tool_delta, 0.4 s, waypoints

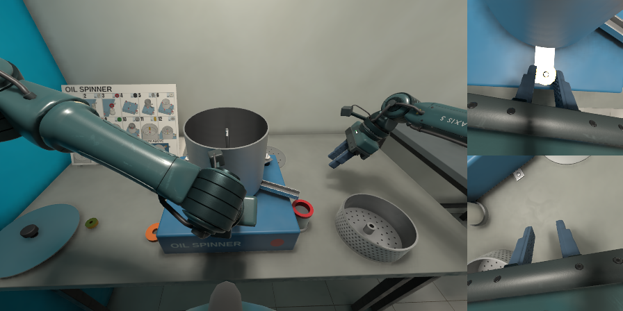R 314 377 459, -43 89 14, 32 0 95, 34. L -12 359 248, 5 87 50, 99 0 -10, 27. Base. Head -2 38. Camera 491, 0 62 79, 100 0 0

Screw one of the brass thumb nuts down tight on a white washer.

L500500500499500501514 B500500500 E500500
